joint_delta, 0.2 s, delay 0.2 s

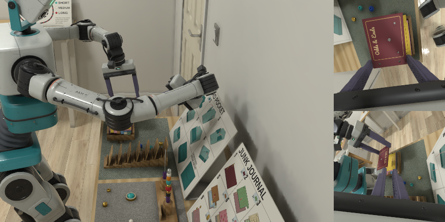R joints 75 51 -60 58 -50 108 -30, 483 -273 219, -26 79 -56, 62 -31 -72, 17. L joints 87 8 -82 98 -101 94 -26, 425 -46 134, 16 -6 -99, -90 40 -17, 95. Torso joints 340. Base. Camera -60 -1413 865, 39 79 -48, 90 -43 2

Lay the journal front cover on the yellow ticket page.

R500500500501500500500500 L456498479460535507498490 B500500500
